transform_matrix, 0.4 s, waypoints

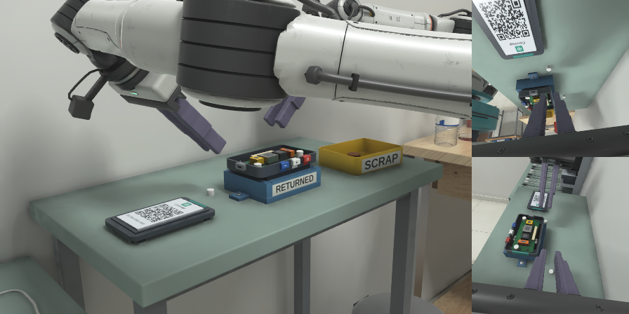R 523 -36 96, 19 68 -71, 96 -27 0, 18. L 539 143 87, -20 -68 -70, 96 -27 0, 16. Base. Camera 97 722 257, 55 -80 -26, -83 -56 -3
right matrix: 0.194 0.963 0.187 0.523 0.681 -0.270 0.681 -0.036 0.706 -0.004 -0.708 0.096; gripper: 0.018
left matrix: 0.192 0.962 -0.196 0.539 0.677 -0.274 -0.683 0.143 -0.711 -0.001 -0.703 0.087; gripper: 0.016
base: 0.000 0.000 0.000

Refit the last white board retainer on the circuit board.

right matrix: 0.193 0.961 0.197 0.533 0.679 -0.276 0.680 -0.043 0.708 0.002 -0.706 0.039; gripper: 0.024
left matrix: 0.193 0.962 -0.193 0.545 0.680 -0.273 -0.681 0.145 -0.708 0.000 -0.707 0.039; gripper: 0.022
